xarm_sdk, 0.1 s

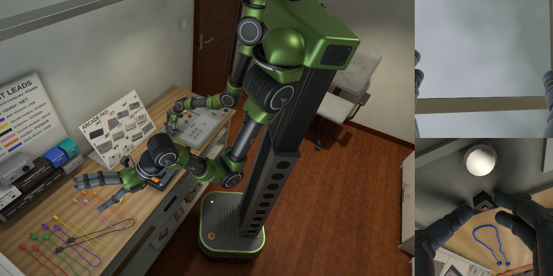R 483 -323 25, 16 39 -91, -73 67 16, 23, tips 0 -20 145, 12 20 147, -12 19 147. L 565 487 565, 87 48 -13, -11 -6 -99, 126, tips 0 75 145, 12 -74 147, -12 -74 147. Base. Camera 277 833 1184, -3 -70 -72, -100 -3 7
right.set_servo_cartesian([483.5, -323.3, 24.8, 170.2, 23.0, -136.4])
right.set_gripper_position(152)
right.move_thumb(0.0, -20.3, 145.4)
right.move_index(11.5, 19.5, 147.0)
right.move_middle(-11.5, 19.1, 146.6)
left.set_servo_cartesian([565.0, 487.1, 564.6, -97.2, 0.1, -61.3])
left.set_gripper_position(850)
left.move_thumb(0.0, 75.2, 145.4)
left.move_index(11.5, -74.1, 146.5)
left.move_middle(-11.5, -74.1, 146.5)
base.move(0.0, 0.0, 0.0)

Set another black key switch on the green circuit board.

right.set_servo_cartesian([482.9, -322.7, 23.4, 170.0, 22.9, -136.6])
right.set_gripper_position(108)
right.move_thumb(0.0, -15.3, 145.4)
right.move_index(11.5, 13.5, 147.0)
right.move_middle(-11.5, 14.1, 146.6)
left.set_servo_cartesian([565.2, 486.9, 564.7, -97.2, 0.1, -61.3])
